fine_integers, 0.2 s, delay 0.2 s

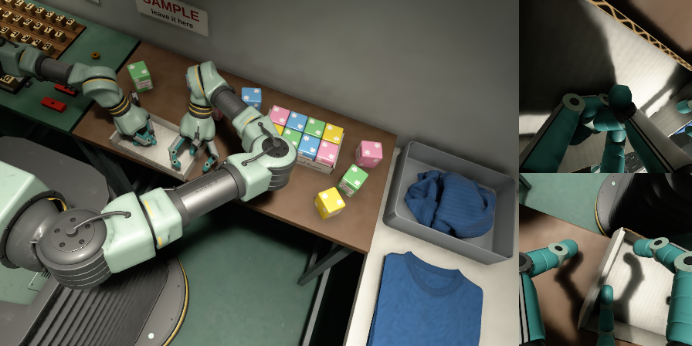R 384 -207 49, -48 -2 -88, 12 99 -8, 70, tips 0 -42 144, 37 21 145, -37 23 145. L 410 -60 -6, -1 -43 -90, 82 -52 23, 36, tips 0 -33 100, -16 8 123, 15 21 105. Base. Camera 5 -469 907, 44 8 -90, 36 -93 9
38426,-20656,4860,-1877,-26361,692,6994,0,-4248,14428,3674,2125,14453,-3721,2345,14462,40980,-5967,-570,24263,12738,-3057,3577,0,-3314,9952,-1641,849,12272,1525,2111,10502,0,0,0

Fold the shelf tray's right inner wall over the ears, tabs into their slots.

38537,-21421,5209,-1141,-26822,566,5431,0,-4272,14431,3661,2125,14461,-3474,242,14062,40698,-5667,-2455,24305,12887,-3220,2040,0,-1009,12837,1458,-1992,2903,-123,512,2652,-1,0,1
